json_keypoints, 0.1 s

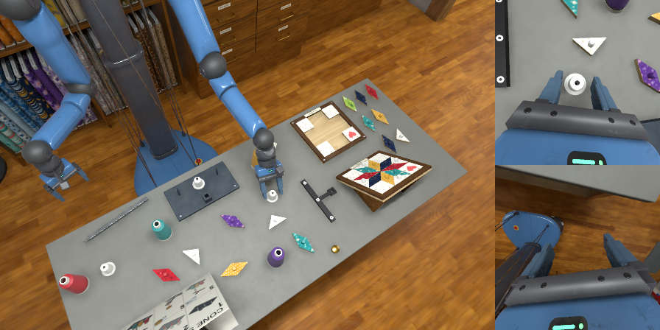R 324 -402 982, 7 -3 -100, 34 -94 5, 94. L 718 217 926, 58 -16 -80, -26 -97 0, 54. Base. Camera 1042 -123 2005, -39 27 -88, 54 84 1
{"right": {"points": [315.5, -398.5, 1101.3, 304.2, -348.6, 978.6, 343.0, -455.7, 984.6]}, "left": {"points": [648.1, 236.1, 1021.6, 708.6, 181.5, 926.0, 727.6, 253.2, 925.9]}, "base": [0.0, 0.0, 0.000]}

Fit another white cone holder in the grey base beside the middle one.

{"right": {"points": [315.5, -398.4, 1101.3, 304.2, -348.5, 978.6, 343.0, -455.6, 984.6]}, "left": {"points": [648.2, 236.0, 1010.2, 708.8, 181.5, 914.6, 727.8, 253.1, 914.6]}, "base": [0.0, 0.2, 0.000]}
